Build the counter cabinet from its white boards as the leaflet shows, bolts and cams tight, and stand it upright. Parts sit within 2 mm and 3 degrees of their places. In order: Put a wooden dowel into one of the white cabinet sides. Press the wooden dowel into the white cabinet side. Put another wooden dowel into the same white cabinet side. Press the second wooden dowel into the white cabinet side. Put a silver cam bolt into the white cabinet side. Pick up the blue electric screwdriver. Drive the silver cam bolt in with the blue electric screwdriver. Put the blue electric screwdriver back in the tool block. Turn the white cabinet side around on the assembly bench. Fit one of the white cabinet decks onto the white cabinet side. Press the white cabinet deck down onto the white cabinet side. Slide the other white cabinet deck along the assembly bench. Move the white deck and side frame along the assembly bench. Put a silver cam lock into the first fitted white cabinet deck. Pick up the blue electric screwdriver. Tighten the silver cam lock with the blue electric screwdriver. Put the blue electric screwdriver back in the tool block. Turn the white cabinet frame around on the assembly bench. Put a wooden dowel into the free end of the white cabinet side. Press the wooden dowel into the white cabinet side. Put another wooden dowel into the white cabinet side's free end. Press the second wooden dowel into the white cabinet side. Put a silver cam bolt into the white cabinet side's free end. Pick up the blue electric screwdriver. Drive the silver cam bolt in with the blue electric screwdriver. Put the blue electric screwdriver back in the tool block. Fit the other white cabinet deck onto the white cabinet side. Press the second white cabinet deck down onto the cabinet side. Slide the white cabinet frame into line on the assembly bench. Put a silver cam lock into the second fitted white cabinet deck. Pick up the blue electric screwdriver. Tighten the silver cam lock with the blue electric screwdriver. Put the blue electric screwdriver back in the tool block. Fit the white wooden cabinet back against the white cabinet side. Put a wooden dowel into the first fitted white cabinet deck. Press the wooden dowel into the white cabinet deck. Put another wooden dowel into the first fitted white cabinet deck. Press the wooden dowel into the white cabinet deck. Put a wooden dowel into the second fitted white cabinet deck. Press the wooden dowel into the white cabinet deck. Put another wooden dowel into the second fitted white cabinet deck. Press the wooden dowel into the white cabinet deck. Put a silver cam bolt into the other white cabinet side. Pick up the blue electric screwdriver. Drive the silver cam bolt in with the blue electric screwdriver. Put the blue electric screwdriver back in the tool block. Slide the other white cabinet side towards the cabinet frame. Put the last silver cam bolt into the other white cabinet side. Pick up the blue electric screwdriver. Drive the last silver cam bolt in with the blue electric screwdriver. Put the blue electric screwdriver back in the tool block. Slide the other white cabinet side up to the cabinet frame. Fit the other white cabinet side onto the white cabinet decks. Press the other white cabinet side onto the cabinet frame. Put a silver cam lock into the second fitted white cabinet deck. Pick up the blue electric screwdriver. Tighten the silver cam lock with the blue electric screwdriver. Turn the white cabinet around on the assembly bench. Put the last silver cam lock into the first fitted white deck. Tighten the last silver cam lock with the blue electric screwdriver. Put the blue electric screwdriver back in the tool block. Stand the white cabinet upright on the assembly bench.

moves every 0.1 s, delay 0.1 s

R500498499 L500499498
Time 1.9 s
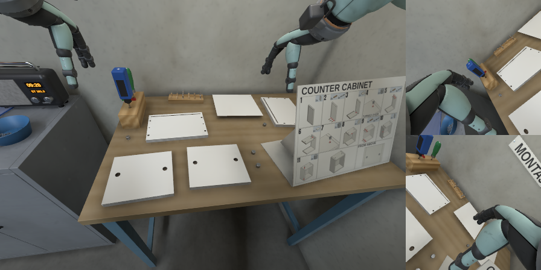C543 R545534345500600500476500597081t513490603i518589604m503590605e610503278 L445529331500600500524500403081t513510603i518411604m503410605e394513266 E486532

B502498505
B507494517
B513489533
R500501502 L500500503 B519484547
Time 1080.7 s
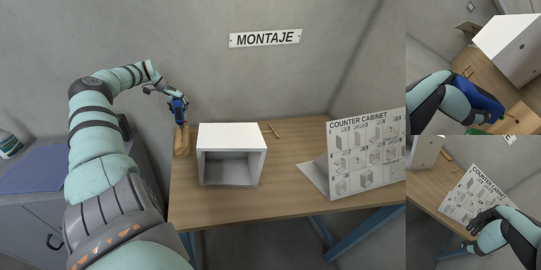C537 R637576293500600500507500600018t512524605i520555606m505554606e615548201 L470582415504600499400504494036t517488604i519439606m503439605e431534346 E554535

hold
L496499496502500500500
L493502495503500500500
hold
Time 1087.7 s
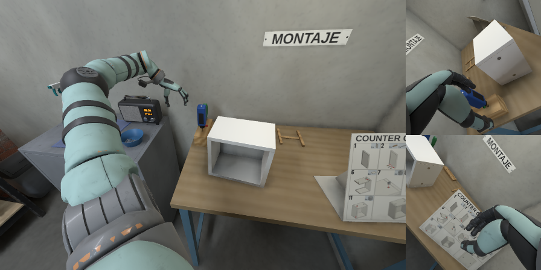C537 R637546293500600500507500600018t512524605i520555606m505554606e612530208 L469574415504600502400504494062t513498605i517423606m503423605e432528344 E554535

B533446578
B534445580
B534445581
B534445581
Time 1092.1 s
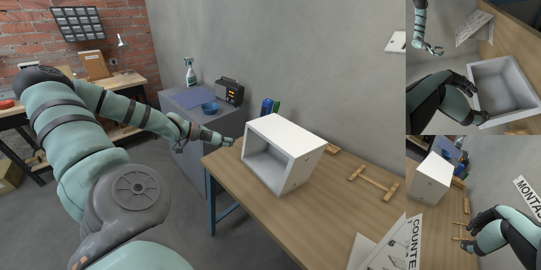C537 R637546293500600500507500600018t512524605i520555606m505554606e611530208 L518590365560556557423518562039t513486604i517435605m503434605e420525334 E554535

L514504486506503496500
L514504486505503496500
L515504486505503497500
L516505485506503497500
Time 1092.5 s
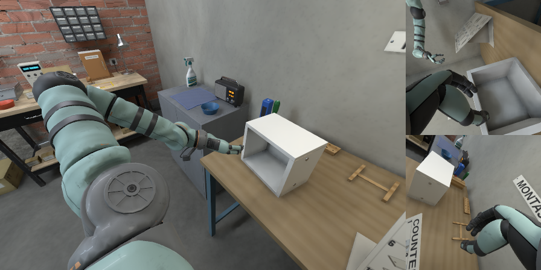C537 R637546293500600500507500600018t512524605i520555606m505554606e611530208 L525593360565549558427517566039t513486604i517435605m503434605e423529339 E554535

L517505484507503496500
L518506484507503495500
L521507482508504495500
L524508479510504495500
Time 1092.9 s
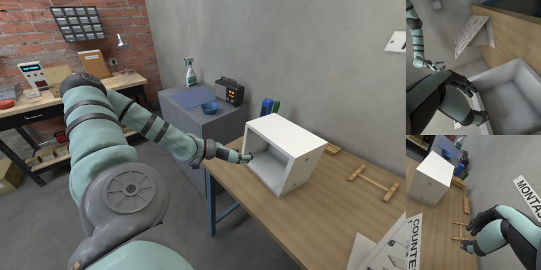C537 R637546293500600500507500600018t512524605i520555606m505554606e611530208 L533596353571538560432515572039t513486604i517435605m503434605e432532346 E554535

L528509477511505494500
L532510475512506493500e546519524
L539512474514506491500
L543513474516506491500
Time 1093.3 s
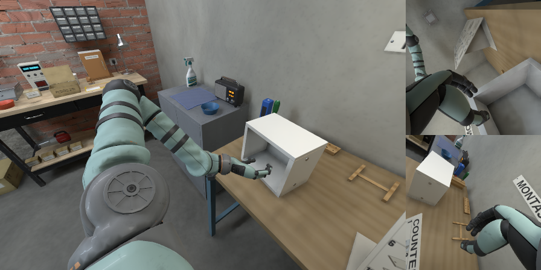C537 R637546293500600500507500600018t512524605i520555606m505554606e611530208 L548600343579519559439508579039t513486604i517435605m503434605e451541357 E554535

L539511481515505492500
L531507489512504493500
L516502495507503495500
L504499498
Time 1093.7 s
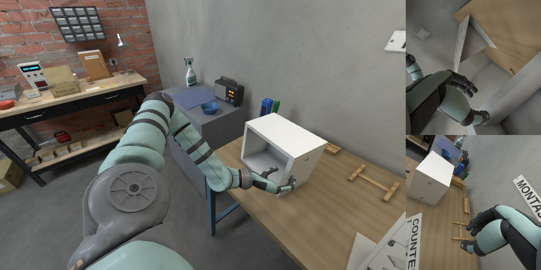C537 R636546293500600500507500600018t512524605i520555606m505554606e610530207 L561604338583500555445501583039t513486604i517435605m503434605e466551360 E554535

L499498499501500500500
hold
hold
hold
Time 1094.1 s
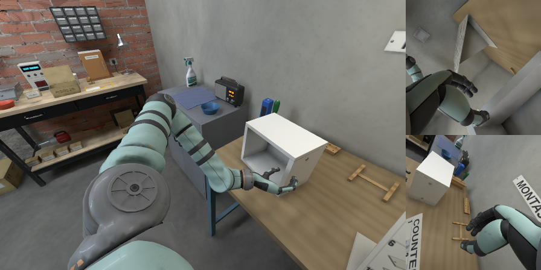C537 R637546293500600500507500600018t512524605i520555606m505554606e611530208 L562604338583500555445500583039t513486604i517435605m503434605e466551360 E554535

hold
L499498500
L499499501
hold
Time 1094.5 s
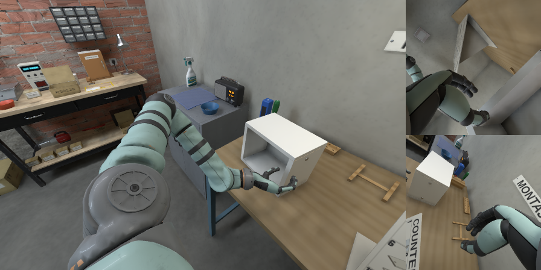C537 R636546293500600500507500600018t512524605i520555606m505554606e610530207 L561604338583500555445500583039t513486604i517435605m503434605e466551360 E554535

hold
hold
L505497501
L509497504
L512497506
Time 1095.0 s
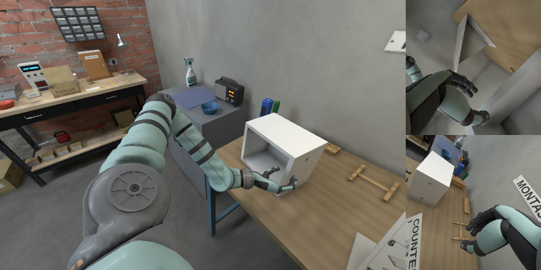C537 R637546293500600500507500600018t512524605i520555606m505554606e611530208 L563604339583500555445500583039t513486604i517435605m503434605e467551360 E554535

L514498508
L515499509
L515498510
L515498509
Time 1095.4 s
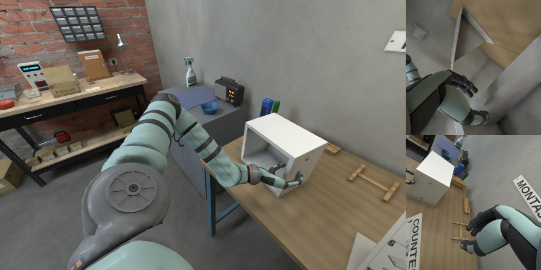C537 R637546293500600500507500600018t512524605i520555606m505554606e610530207 L569604343583500555445500583039t513486604i517435605m503434605e471551360 E554535

L515498509e515500499
L512498507e514499499
L508498505
L504499502
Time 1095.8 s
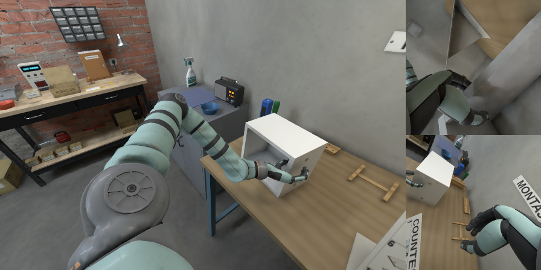C537 R637546293500600500507500600018t512524605i520555606m505554606e610530207 L575604347583500555445500583039t513486604i517435605m503434605e476551360 E554535

hold
hold
hold
hold
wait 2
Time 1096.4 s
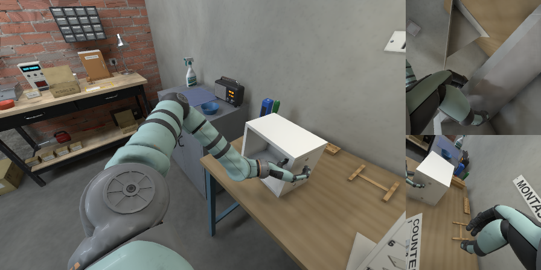C537 R637546293500600500507500600018t512524605i520555606m505554606e610530207 L576604348583500555445500583039t513486604i517435605m503434605e476551360 E554535

L499499498
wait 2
L499498499
Lt500498500i500502500m500503500
Lt500496500i500505500m500505500
hold
Lt500496500i500505500m500505500
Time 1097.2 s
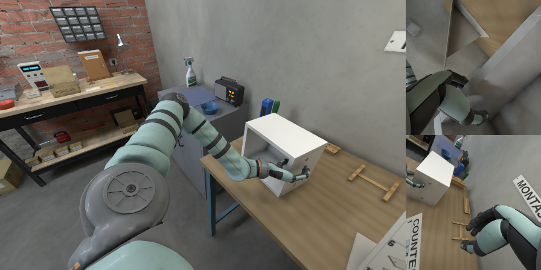C537 R637546293500600500507500600018t512524605i520555606m505554606e610530207 L576604348583500555445500583034t513484604i517438605m503438605e476551360 E554535

Lt500496500i500504500m500505500
Li500504500m500505500
Lt500496500i500504500m500505500
Lt500496500i500504500m500505500
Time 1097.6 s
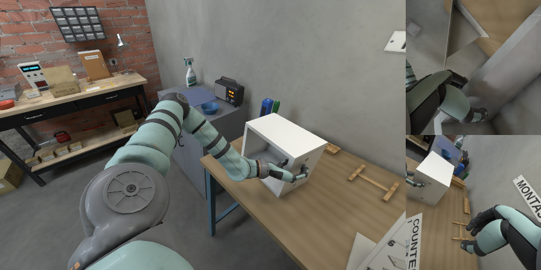C537 R636546293500600500507500600018t512524605i520555606m505554606e610530207 L576604348583500555445500583025t513480604i517443605m503443605e476551360 E554535

Lt500496500i500504500m500505500
Lt500496500i500504500m500505500
Lt500496500i500505500m500501500
Lt500496500i500505500
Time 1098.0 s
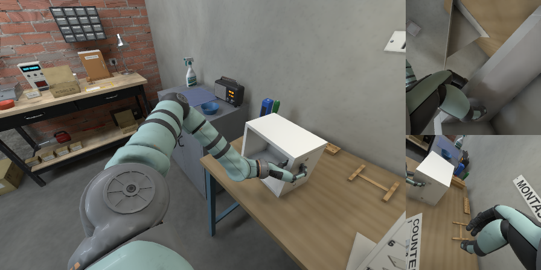C537 R637546293500600500507500600018t512524605i520555606m505554606e610530207 L576604347583500555445500583016t513476604i517447605m503448606e476551360 E554535

Lt499496500i501500500m500499500
Lt500495499i500504499m500503499
Lt501483494i500512495m501507497
Lt503473487i499520491m501512495
Lt504470485i499522490m501512495
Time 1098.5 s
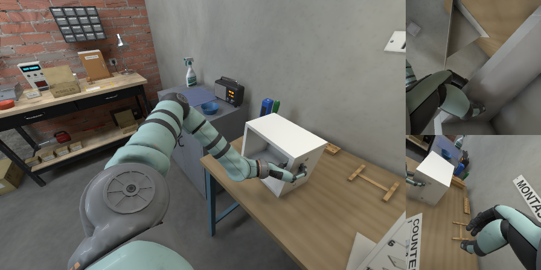C537 R637546293500600500507500600018t512524605i520555606m505554606e610530208 L576604348583500555445500583011t513472604i519449605m504449605e476551360 E554535

Li497522490m500512495
Lt503470485
hold
Lt504470485
L499498500
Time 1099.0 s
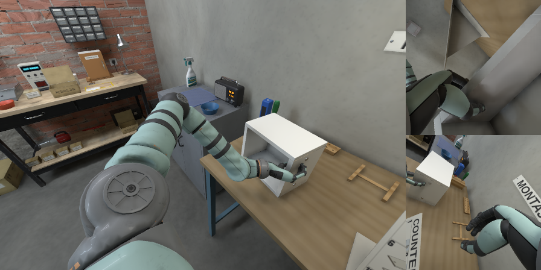C537 R636546293500600500507500600018t512524605i520555606m505554606e610530208 L576604348583500555445500583010t513472604i519450605m503449605e476551360 E554535

L498494502498500499500
L496489504496500498500
L495482503493499496500
L495478499492499495500
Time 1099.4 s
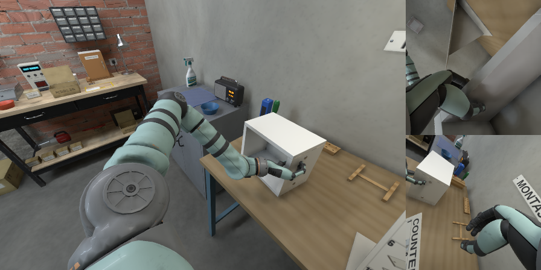C537 R636546293500600500507500600018t512524605i520555606m505554606e610530207 L575601349583502556445507583010t514473604i520450605m503450605e473549360 E554535

L498479490493500495500
L500480481494500496500
L502485476496500497500
L503489475497500498500
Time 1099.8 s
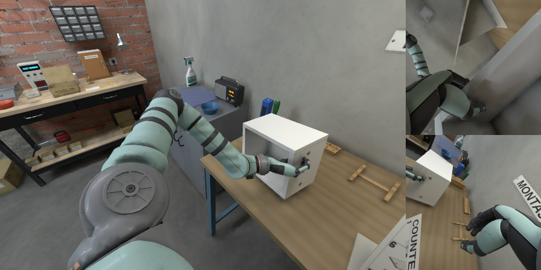C537 R636546292500600500507500600018t512524605i520555606m505554606e610530207 L575594343583503555445517582010t515473604i520451605m503450605e473548359 E554535

L504491475497500499500
L504493476498500499500
L503494475
L503494475499501499500
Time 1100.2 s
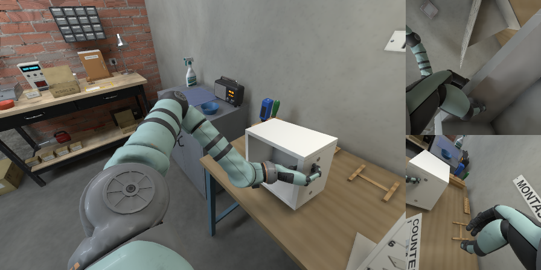C537 R636546292500600500507500600018t512524605i520555606m505554606e610530207 L576593333583504556445521581010t515473604i520451605m503450605e476550359 E554535

L503494475499501499500e516503498
L503494475499500499500
L504495475499500499500
L504495476
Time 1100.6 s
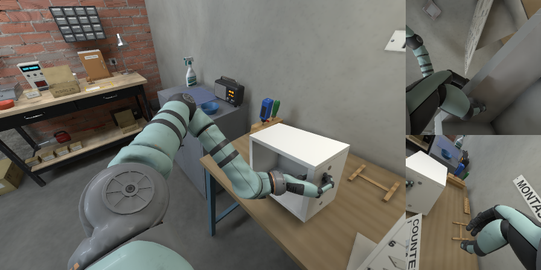C537 R636546292500600500507500600018t512524605i520555606m505554606e610530207 L578591323583504555445523580010t515473604i520451605m503450605e483552358 E554535

L502495480
L501496484499500499500
L500496490
hold
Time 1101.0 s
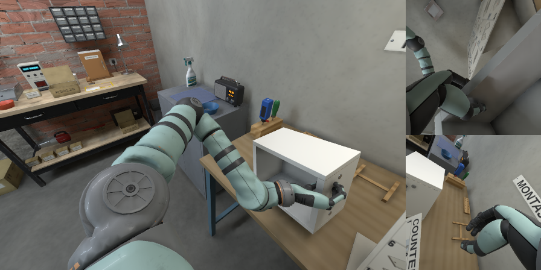C537 R636546292500600500507500600018t512524605i520555606m505554606e610530207 L579591317583504556445524580010t515473604i520451605m503450605e487554358 E554535

hold
hold
L497494502498501499500
L494490506496501497500
L492486511494500496500
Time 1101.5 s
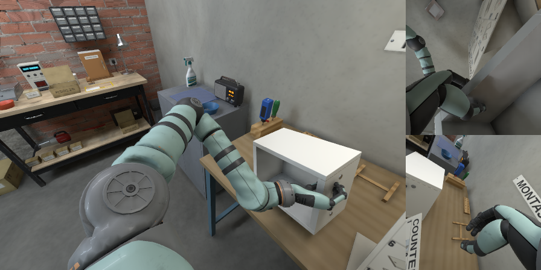C537 R636546292500600500507500600018t512524605i520555606m505554606e610530207 L579590318584504555446526580010t515473604i520451605m503450605e484553358 E554535

L490484515493500496500
L489484516492500495500
L489485516491500495500
L489485517491500495500
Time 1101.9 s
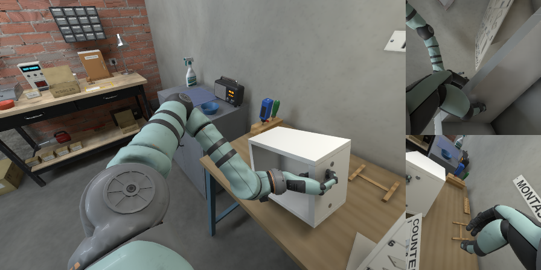C537 R636546292500600500507500600018t512524605i520555606m505554606e610530207 L575584325584505554448539576010t515473604i520451605m503450605e476550360 E554535

L489486518492499495500
L489487518492499495500
L489488518491500495500
L488488519491500495500e485491499
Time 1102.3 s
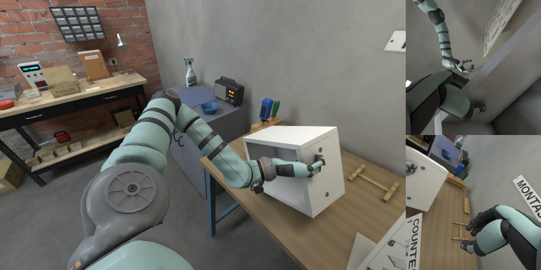C537 R636546293500600500507500600018t512524605i520555606m505554606e610530207 L571579334584506554451552570010t514473604i520451605m503450605e467548360 E554535

L488489519492500495500
L488491519492500495500
L488491519491499495500t503468484i497521489m501510496
L488492520491499495500
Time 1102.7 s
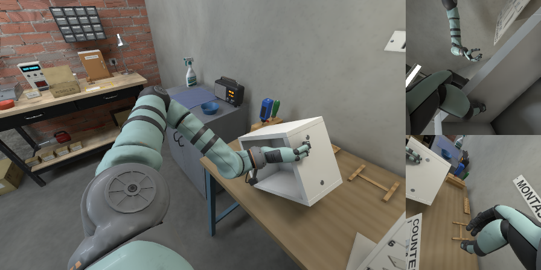C537 R636546293500600500507500600018t512524605i520555606m505554606e610530207 L566575342585507553456564563010t514473604i520451605m503450605e460545359 E554535

L488493519492500495500
L488493519492500495500
L488494519492500495500i500520490
L488495519492500495500
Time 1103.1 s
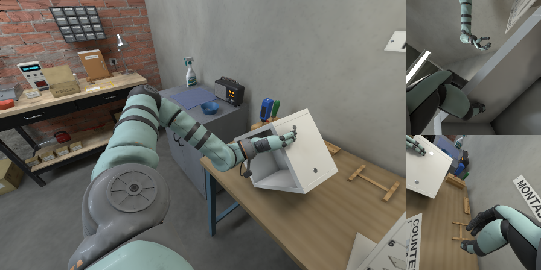C537 R636546293500600500507500600018t512524605i520555606m505554606e610530207 L561573352585508552460575553010t513473604i517451605m504450605e455544358 E554535

L488496519491500495500
L488497519491499495500
L488497519491499495500
L488498519492500495500
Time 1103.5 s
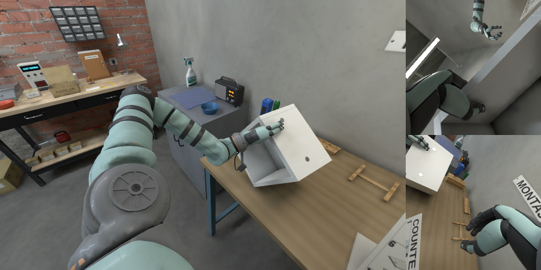C537 R636546293500600500507500600018t512524605i520555606m505554606e610530207 L556573361586509551466584542010t513473604i515451605m504450605e451543357 E554535

L488499518492500495500i501519492
L488500518492500495500e501501500
L489500519491499495500
L489501519491499495500i498520490m500508496
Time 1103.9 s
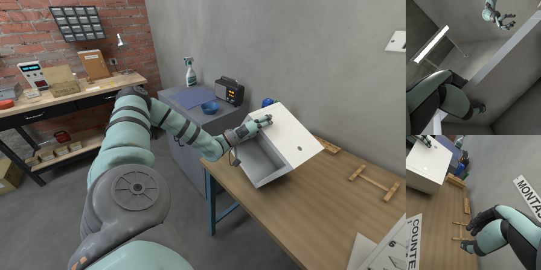C537 R637546293500600500507500600018t512524605i520555606m505554606e611530207 L551575370587509549473591531010t515474604i519451605m504451605e450544356 E554535

L489502518492500495500
L491501516493500496500
L492501513494500496500
L492501511495500496500
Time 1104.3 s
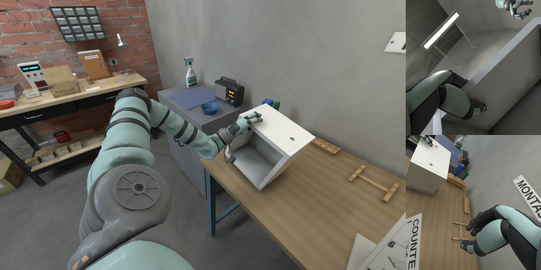C537 R637546293500600500507500600018t512524605i520555606m505554606e611530207 L546577379587510549478596519010t515474605i518451605m504452605e449545356 E554535

L493500509495500497500
L494499508495499497500
L493500508496499497500
L493500508496500497500t501467484
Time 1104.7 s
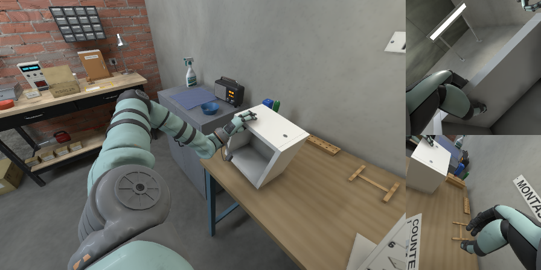C537 R637546292500600500507500600018t512524605i520555606m505554606e611530206 L544579384587510548482598512010t515474605i518452605m504452605e449547356 E554535

L493500508496500497500
L493501507495500497500
L493502507495500497500
L494502507496500497500
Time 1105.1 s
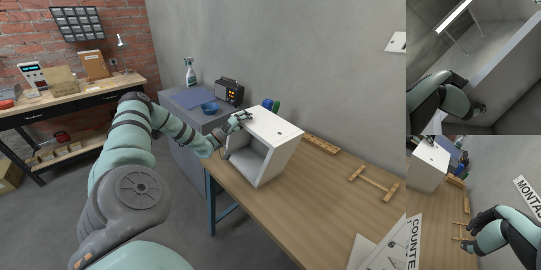C537 R637546292500600500507500600018t512524605i520555606m505554606e611530206 L541582388588510547487599504010t514475605i518452605m504452605e449548356 E554535

L494502508496500497500
L494502508496499497500e507502502
L494502507496499497500e507503502
L495501505496500498500
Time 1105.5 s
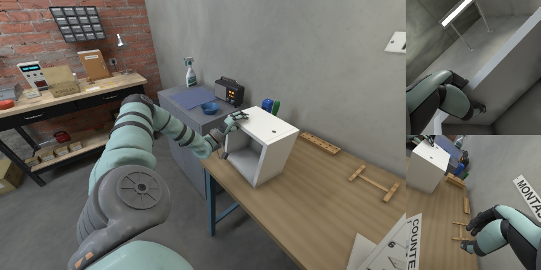C537 R637546292500600500507500600018t512524605i520555606m505554606e611530206 L539584393588509547491600498010t514475605i518452605m504452605e451550357 E554535

L495500503497500499500
L496500502t503467483
L498500501
hold
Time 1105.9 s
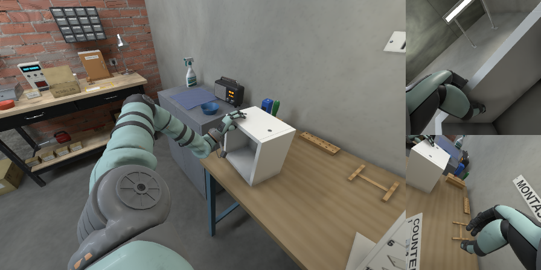C537 R637546293500600500507500600018t512524605i520555606m505554606e610530208 L537585395588509546493600494010t513474604i518452605m504450605e451550358 E554535

hold
L499501499t502475489i499515493m500507497
Lt500491497i499505498m500503499
Lt500501500i499500500m500500499
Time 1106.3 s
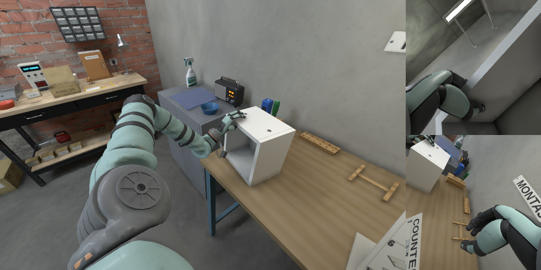C537 R637546293500600500507500600018t512524605i520555606m505554606e611530208 L537585395588509546493600494011t513473604i519450605m503449606e452550358 E554535

Lt500502500i499500500m500499500
Lt500503500i500499499m500499499
Lt500503500m500499500
Lt500505500i500496499m500495499
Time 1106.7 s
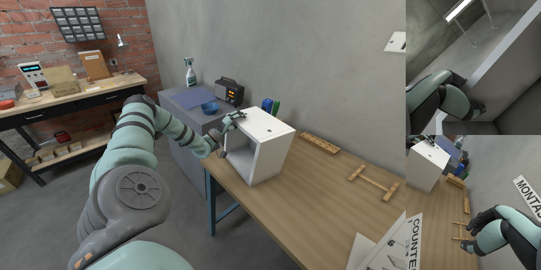C537 R637546293500600500507500600018t512524605i520555606m505554606e611530208 L537585395588509546492600494016t513475604i518447605m503447606e452550358 E554535

Lt500509500i500489500m500489499
Lt500513501i500482500m500483499
Li500486500m500488500
Li500494500m500494500
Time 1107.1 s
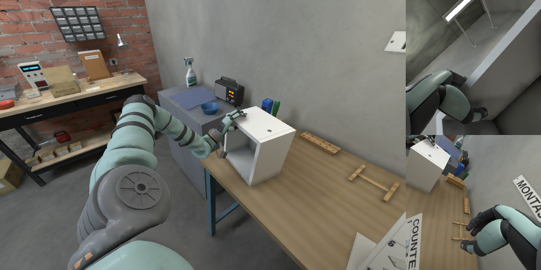C537 R637546293500600500507500600018t512524605i520555606m505554606e611530207 L537586395588510546492600494038t513485605i518434605m503434605e452550357 E554535

hold
Lm500501500
L500498499
hold
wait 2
